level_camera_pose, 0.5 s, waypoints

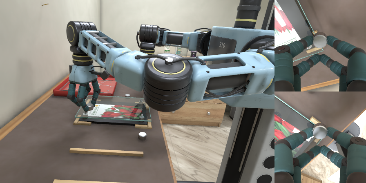R 48 267 771, 0 100 0, 78 0 63, 18, tips 18 -17 131, 19 17 131, -19 6 127, -19 -6 127. L -154 267 566, 0 100 0, -40 0 -92, 18, tips 19 16 131, 19 -17 131, -19 -6 127, -19 6 127. Base. Camera 1118, 2 35 94, 100 -7 0
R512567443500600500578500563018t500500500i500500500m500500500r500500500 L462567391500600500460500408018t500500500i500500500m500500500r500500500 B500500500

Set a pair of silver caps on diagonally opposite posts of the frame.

R514566435500600500543500590003t500512496i500481492m500493496r500507496 L456566398500600500537500407003t500487496i500521492m500508496r500492496
